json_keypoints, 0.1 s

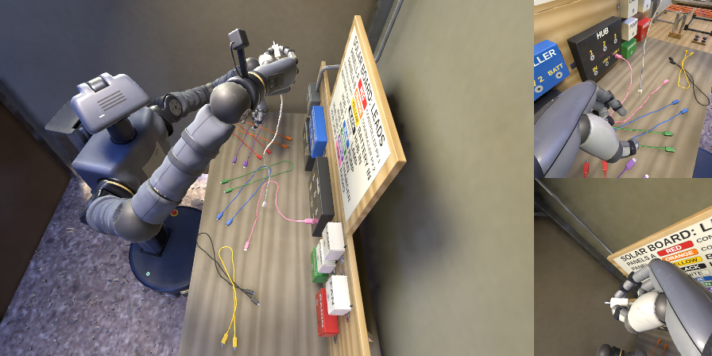R 502 76 738, -28 94 -20, 96 28 -1, 0, tips 16 37 123, 20 60 125, 6 46 62, -10 43 56, -22 41 51. L 388 290 271, -29 -49 -82, -87 50 1, 24, tips 15 -20 125, 16 -74 126, 6 -44 74, -10 -41 66, -21 -39 60. Base. Camera 584 -521 1116, -7 56 -83, 98 20 5
{"right": {"points": [535.9, -36.6, 761.2, 492.5, 73.3, 737.7, 512.0, 79.0, 737.5], "thumb": [15.8, 37.4, 123.1], "index": [20.5, 59.9, 125.1], "middle": [6.5, 45.6, 62.2], "ring": [-10.2, 43.0, 55.6], "little": [-22.3, 41.4, 51.1]}, "left": {"points": [422.8, 349.0, 369.2, 368.6, 300.8, 271.0, 406.9, 278.8, 270.7], "thumb": [15.4, -19.7, 124.7], "index": [15.6, -73.8, 125.8], "middle": [6.5, -43.9, 74.1], "ring": [-9.9, -40.6, 65.5], "little": [-21.4, -38.7, 59.9]}, "base": [0.0, 0.0, 0.000]}

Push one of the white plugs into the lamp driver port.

{"right": {"points": [515.0, -39.8, 727.5, 486.7, 74.2, 701.1, 506.4, 77.3, 701.0], "thumb": [19.9, 61.4, 112.1], "index": [20.5, 34.9, 113.1], "middle": [6.4, 45.6, 62.2], "ring": [-10.5, 42.5, 56.0], "little": [-21.9, 41.4, 51.3]}, "left": {"points": [421.8, 347.7, 370.1, 367.6, 299.6, 271.9, 406.1, 277.4, 271.5], "thumb": [15.3, -18.9, 124.7], "index": [15.5, -73.7, 125.8], "middle": [6.5, -43.9, 74.2], "ring": [-9.9, -40.7, 65.2], "little": [-21.2, -38.7, 59.9]}}
